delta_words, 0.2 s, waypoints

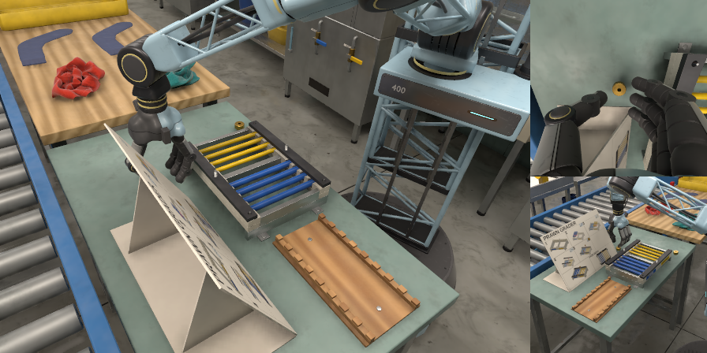R -213 589 721, -1 100 0, 83 0 56, 38, tips 0 -32 176, 30 30 178, 0 30 178, -30 30 178. Base. Camera 1415, 3 63 77, 100 -5 0

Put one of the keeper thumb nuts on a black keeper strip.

R down 6 away 1 open 1t500500500i500500500m500500500r500500500 B500500500
